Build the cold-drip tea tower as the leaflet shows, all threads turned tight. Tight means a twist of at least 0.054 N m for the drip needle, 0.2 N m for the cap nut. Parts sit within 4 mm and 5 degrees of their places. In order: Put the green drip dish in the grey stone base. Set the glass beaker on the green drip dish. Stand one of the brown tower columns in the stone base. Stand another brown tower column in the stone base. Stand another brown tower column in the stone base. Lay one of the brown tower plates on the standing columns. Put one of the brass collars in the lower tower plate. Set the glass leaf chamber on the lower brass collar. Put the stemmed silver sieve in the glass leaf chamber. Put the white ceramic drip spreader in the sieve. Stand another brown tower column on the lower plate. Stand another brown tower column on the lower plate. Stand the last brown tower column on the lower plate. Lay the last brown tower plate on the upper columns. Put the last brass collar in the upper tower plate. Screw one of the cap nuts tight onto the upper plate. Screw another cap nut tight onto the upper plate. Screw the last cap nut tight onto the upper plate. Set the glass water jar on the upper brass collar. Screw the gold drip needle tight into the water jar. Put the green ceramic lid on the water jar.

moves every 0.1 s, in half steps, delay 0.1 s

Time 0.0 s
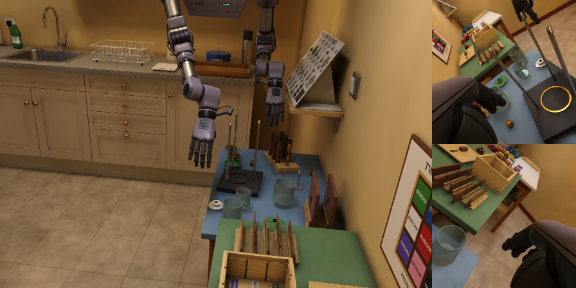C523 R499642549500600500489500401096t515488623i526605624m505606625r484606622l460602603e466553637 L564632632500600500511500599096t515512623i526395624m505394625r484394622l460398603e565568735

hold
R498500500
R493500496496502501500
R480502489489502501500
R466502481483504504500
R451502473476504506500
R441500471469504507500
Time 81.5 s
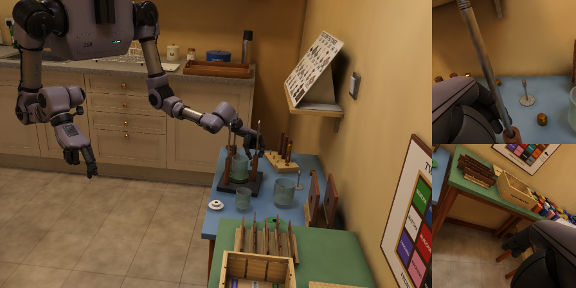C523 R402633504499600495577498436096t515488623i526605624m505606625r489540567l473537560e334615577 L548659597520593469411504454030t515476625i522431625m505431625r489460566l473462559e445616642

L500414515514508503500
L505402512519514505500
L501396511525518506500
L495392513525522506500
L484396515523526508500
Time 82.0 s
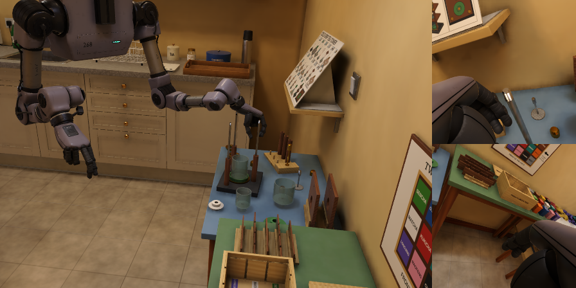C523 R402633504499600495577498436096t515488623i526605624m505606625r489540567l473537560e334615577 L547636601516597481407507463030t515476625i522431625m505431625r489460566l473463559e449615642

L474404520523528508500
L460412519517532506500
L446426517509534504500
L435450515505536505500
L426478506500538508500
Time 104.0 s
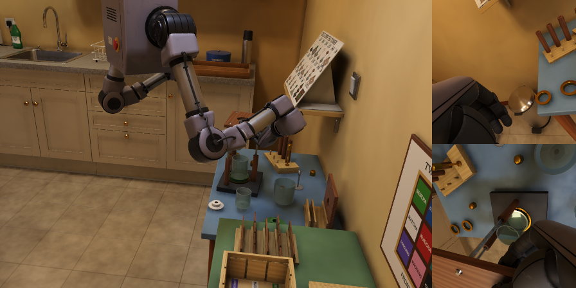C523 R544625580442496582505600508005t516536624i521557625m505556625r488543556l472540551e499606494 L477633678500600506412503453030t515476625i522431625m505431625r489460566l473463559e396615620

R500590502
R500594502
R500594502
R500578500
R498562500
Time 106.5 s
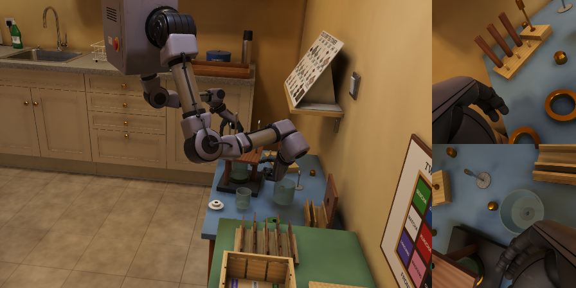C523 R552653560433535565550586506024t515527625i522566625m505566625r489540565l473538559e495607495 L527677685500600500400500509070t515496625i524411625m505411625r489460566l473463559e440615641

R498480483494482468500 L504510501
R496480484493482469500 L500502500500500500500
R496480484493482471500
R495480486493482469500 L500498500
R493478486493482469500l500500501
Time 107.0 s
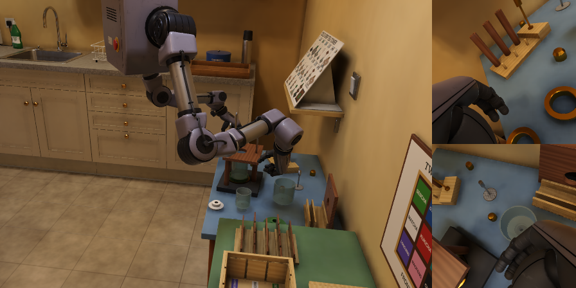C523 R551649555437559550572568511024t515527625i522566625m505566625r489540566l473538559e491605488 L528680685500600500401500511070t515496625i524411625m505411625r489460566l473463559e442614642

R491480487491482471500
R488478489491482471500
R485478492491484469500
R486480490489484468500
R485480492489484470500
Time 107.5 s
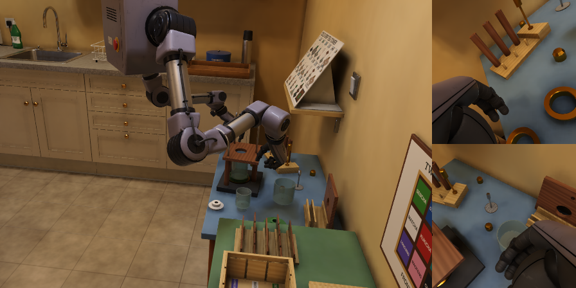C523 R549644551450579535586547519024t515527625i522566625m505566625r489540566l473538560e485603482 L528679685500600500401500511070t515496625i524411625m505411625r489460566l473463559e442614642

R486478497489484470500
R487476501489484468500
R487478503489484468500
R490480506489484470500
R494482509489482470500
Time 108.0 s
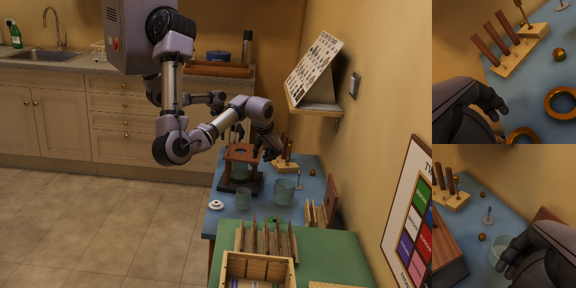C523 R546638550471594520593523529024t515527625i522566625m505566625r489540566l473538560e474606485 L528679685500600500401500511070t515496625i524411625m505411625r489460566l473463559e442614642

R495484511489482470500
R495484511486480472500
R495486511484480473500
R495486511484482473500
R495488511485484478500
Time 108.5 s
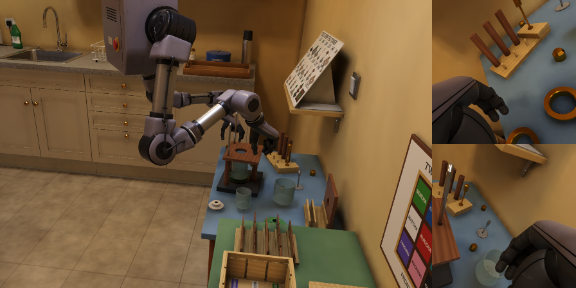C523 R546634552494600505590503543024t515527625i522566625m505566625r489540566l473538560e461613502 L528679685500600500401500511070t515496625i524411625m505411625r489460566l473463559e442614642

R496490507486486482500
R499494504
hold
hold
R500500500500500500500
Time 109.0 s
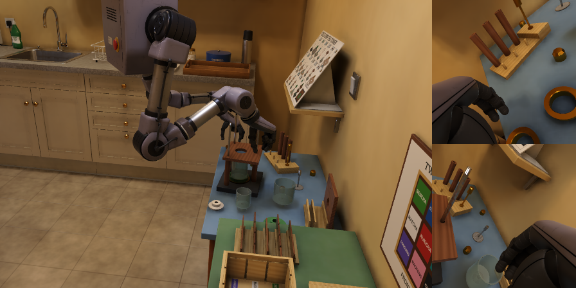C523 R546632553504600497587498550024t515527625i522566625m505566625r489540566l473538560e454615515 L528679685500600500401500511070t515496625i524411625m505411625r489460566l473463559e442614642

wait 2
L502526500
L504550501
L502554500
L500544500
L500526500
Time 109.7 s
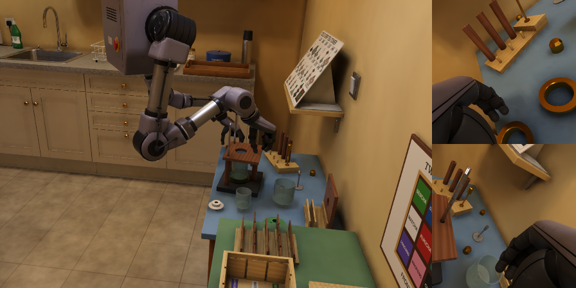C523 R546632553504600497587498550024t515527625i522566625m505566625r489540566l473538560e454615515 L528688685500600500401500511070t515496625i524411625m505411625r489460566l473463559e445613644

hold
hold
Li500502500m500502500
Lt500497500i499505500m500505500
Li499505500
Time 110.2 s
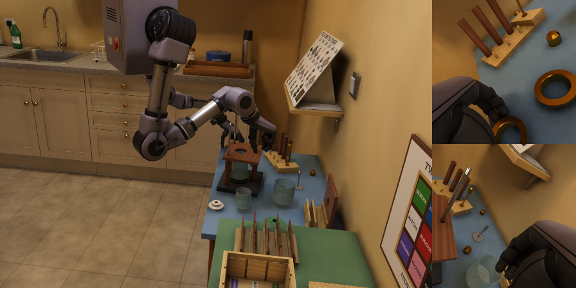C523 R546632553504600497587498550024t515527625i522566625m505566625r489540566l473538560e454615515 L528691685500600500401500511069t515495625i524412625m505412625r489460566l473463559e446612644

Lt500497500i499505500m500505500
Lt500497500i499505500m500505500
Lt500497500i500505500m500505500
Lt500497500i500505500m500505500
Lt500497500i500505500m500505500
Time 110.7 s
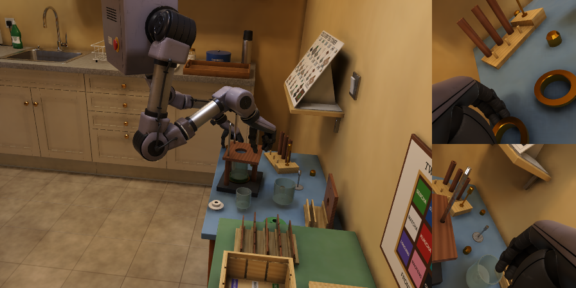C523 R546632553504600497587498550024t515527625i522566625m505566625r489540566l473538560e454615515 L528691685500600500401500511056t515491625i524420625m505419626r489460566l473463559e446612644

Lt500496500i500505500m500505500
Lt500498500i500501500m500501500
Lt500492500i500502500m500503499r500499498l500499499
Lt500486498i500505499m500505498r500500497l500500497
L500498500t501485498i500506499m500506498r500500497
L500484500t501484498i499508499m500508498r500500497l500500498
L500468500i499509499m500509498r500500497l500500498
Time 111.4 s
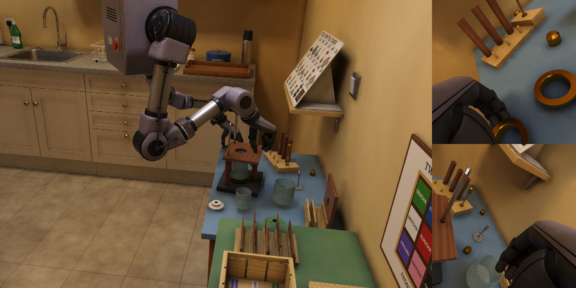C523 R546632553504600497587498550024t515527625i522566625m505566625r489540566l473538560e454615515 L528691685500600500401500511051t515488624i523422625m505422625r489460563l473463557e446612644

L502464500r500500497l500500498
L500468500r500500497l500500498
L502480500
L500492502r500499497l500499498
hold
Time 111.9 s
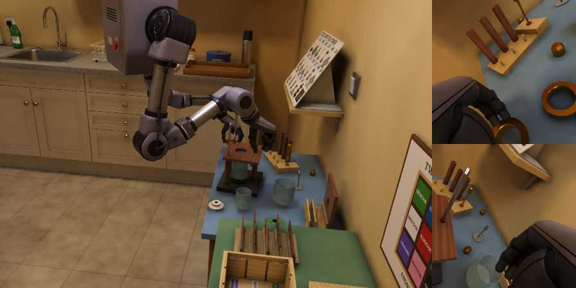C523 R546632553504600497587498550024t515527625i522566625m505566625r489540566l473538560e454615515 L528683685500600500401500511051t515488624i523423625m505422625r489460559l473462554e444613643

hold
Lr500499499l500499498
hold
L500500500
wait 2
L484488516500494500500
L464474536500488500500
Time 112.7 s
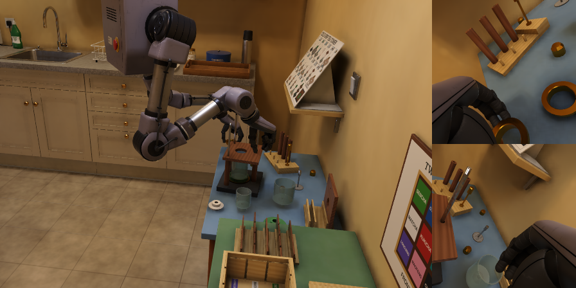C523 R546632553504600497587498550024t515527625i522566625m505566625r489540566l473538560e454615515 L528683685500600500401500511051t515488624i523423625m505422625r488458556l472461551e444613643

L446460552500484500500
L438450557500482500500
L435446562500482500500
L432444565498486500500
L436442566498488500500
